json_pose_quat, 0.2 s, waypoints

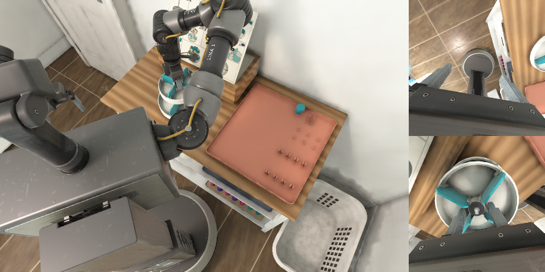R 458 -315 177, 0 0 -100, -100 3 0, 52. L 371 110 312, 0 0 -100, 0 -100 0, 110. Base. Camera -242 -226 1003, 44 -11 -89, -35 -93 -6
{"right": {"position": [0.458, -0.315, 0.177], "rotation": [0.000, 0.696, -0.718, 0.000], "gripper": 0.052}, "left": {"position": [0.371, 0.110, 0.312], "rotation": [0.000, -1.000, -0.001, 0.000], "gripper": 0.110}, "base": [0.000, 0.000, 0.000]}

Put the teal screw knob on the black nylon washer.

{"right": {"position": [0.458, -0.315, 0.181]}}
